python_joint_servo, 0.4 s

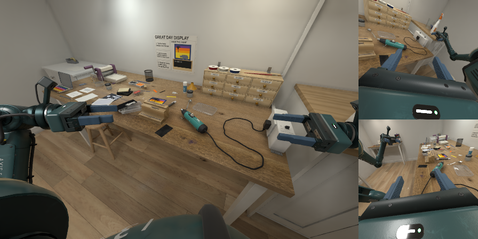R joints 23 47 0 101 -55 77 -63, 455 -225 204, 18 97 -13, 98 -17 9, 81. L joints -2 38 42 127 -65 81 -22, 357 285 242, 50 -85 -14, -83 -52 22, 81. Torso joints 266. Base. Camera 114 19 447, 77 17 -61, 22 -98 0
right.servo_j([0.397, 0.821, -0.008, 1.756, -0.968, 1.338, -1.096])
right.gripper.move(0.081)
left.servo_j([-0.034, 0.662, 0.728, 2.211, -1.134, 1.409, -0.385])
left.gripper.move(0.081)
torso.move(0.266)
base.move(0.000, 0.000, 0.000)

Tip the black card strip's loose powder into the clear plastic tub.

right.servo_j([0.317, 1.003, -0.033, 1.948, -1.167, 1.173, -0.813])
right.gripper.move(0.075)
left.servo_j([-0.077, 0.838, 0.619, 2.325, -1.412, 1.342, -0.143])
left.gripper.move(0.076)
